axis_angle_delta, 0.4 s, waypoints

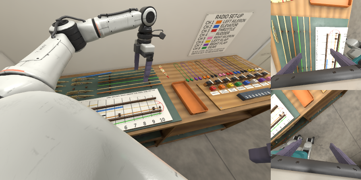R 297 -225 269, 0 0 -100, 0 -100 0, 128. L 501 256 170, -15 -3 -99, -57 -81 11, 128. Base. Head 34 49. Camera 135 44 503, 55 37 -75, 56 -83 0

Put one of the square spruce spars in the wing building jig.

right position: 0.0 0.0 0.0; rotation: -0.97 0.22 -0.08 0.1
left position: -0.5 3.2 -0.4; rotation: 0.08 -0.70 -0.71 12.4
base: 0.0 0.0 0.0
